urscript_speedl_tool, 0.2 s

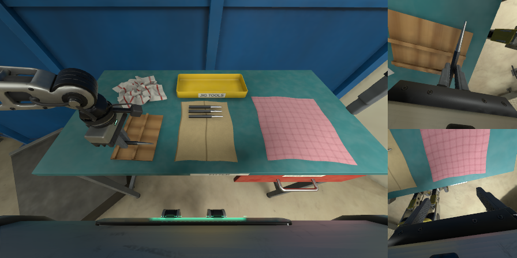R 379 183 181, 0 100 0, 100 0 0, 110. L -225 369 206, 0 100 0, -3 0 -100, 12. Base. Head 0 55. Camera 1297, 0 82 57, 100 0 0

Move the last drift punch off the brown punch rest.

speedl(in_tool([0.000, 0.000, 0.000, 0.00, 0.00, 0.00]), a=5) # right
rq_move(0) # right
speedl(in_tool([0.126, -0.071, -0.042, 0.00, 0.00, -0.02]), a=5) # left
rq_move(255) # left
set_base([0.000, 0.000, 0.00])
set_head([0.00, 0.00])
